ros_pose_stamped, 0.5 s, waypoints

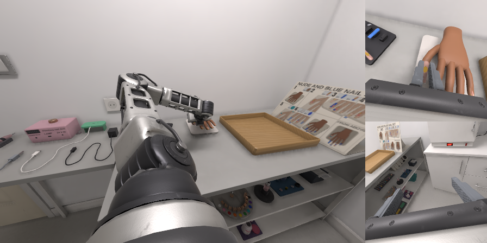R 378 -301 242, 76 50 -42, 55 -84 0, 110. L 259 695 78, 2 77 -64, 100 -3 0, 12. Base. Head 78 27. Camera 59 89 396, 19 87 -45, 98 -21 0
right_pose: {position: {x: 0.3785, y: -0.3015, z: 0.2419}, orientation: {x: -0.808, y: -0.240, z: -0.516, w: 0.153}}
right_gripper: {position: 0.1100}
left_pose: {position: {x: 0.2587, y: 0.6946, z: 0.0781}, orientation: {x: -0.650, y: -0.631, z: -0.305, w: 0.294}}
left_gripper: {position: 0.0125}
base: {forward: 0.0000, left: 0.0000, turn_left: 0.000}
head: {pan: 1.360, tilt: 0.471}

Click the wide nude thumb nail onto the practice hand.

right_pose: {position: {x: 0.3791, y: -0.3008, z: 0.2416}, orientation: {x: -0.808, y: -0.241, z: -0.515, w: 0.153}}
left_pose: {position: {x: 0.2587, y: 0.6911, z: 0.0577}, orientation: {x: -0.659, y: -0.634, z: -0.289, w: 0.283}}
left_gripper: {position: 0.0000}
base: {forward: 0.0001, left: -0.0001, turn_left: 0.000}
